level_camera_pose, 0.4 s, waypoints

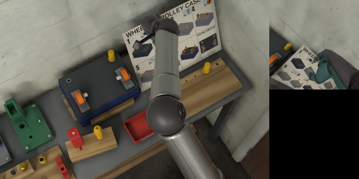R 45 1271 807, 12 99 8, -50 -1 86, 24, tips 15 20 124, 15 74 125, 6 43 74, -10 40 66, -21 39 60. Base. Camera 2330, -1 91 42, 100 1 0
R511818452512599508450499586024t500500500i500500500m500500500r500500500l500500500 B500500500

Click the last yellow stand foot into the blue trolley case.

R548835450505600503450500586025l499500499
